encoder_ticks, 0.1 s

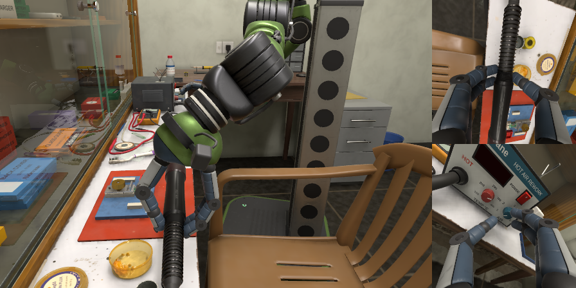R joints 5 -22 83 67 -46 -44, 447 -122 41, 94 31 -13, 30 -61 73, 22, tips 0 -20 145, 12 19 147, -12 19 147. L joints 92 21 67 50 -66 94, 151 808 90, 12 24 -96, 91 36 21, 20, tips 0 20 145, 12 -17 145, -12 -19 145. Torso joints 690. Base. Camera 23 1133 348, 20 -90 -38, -98 -22 2
2102,1800,2994,2816,1520,1552,22,0,-20,145,12,19,147,-12,19,147,3099,2281,2810,2615,1302,3114,20,0,20,145,12,-17,145,-12,-19,145,690,0,0,2048

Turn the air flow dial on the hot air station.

2072,1817,2995,2747,1571,1569,22,0,-20,146,12,19,147,-12,20,147,3099,2280,2813,2615,1301,3112,6,0,-8,132,12,8,133,-12,7,134,690,0,0,2048
